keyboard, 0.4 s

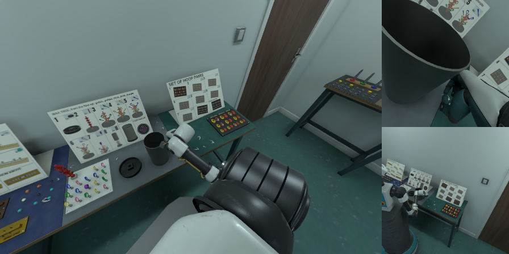R -101 617 428, -1 100 0, -59 0 80, 0, tips 17 37 106, 19 53 108, 6 44 67, -10 42 60, -22 41 55. Base. Head -48 47. Camera 664, 0 74 68, 100 0 0

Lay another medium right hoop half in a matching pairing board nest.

> d36 r21 w56 e16
